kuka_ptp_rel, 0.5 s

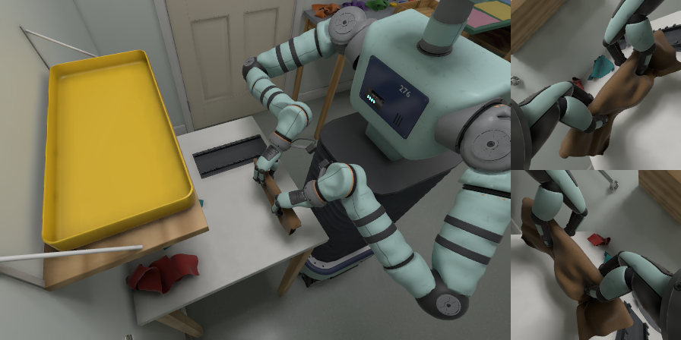R joints 56 40 -65 129 49 -101 109, 418 -26 88, 10 13 -99, 96 25 13, 0, tips 14 30 104, 17 44 106, 4 39 104. L joints 38 40 -48 134 48 -102 93, 415 75 88, 10 -13 -99, -96 24 -13, 0, tips 15 -29 103, 18 -42 105, 4 -40 104. Torso joints 227. Base. Camera 627 338 709, -26 -54 -80, -92 40 3

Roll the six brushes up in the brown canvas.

R: GRIP(0.3)
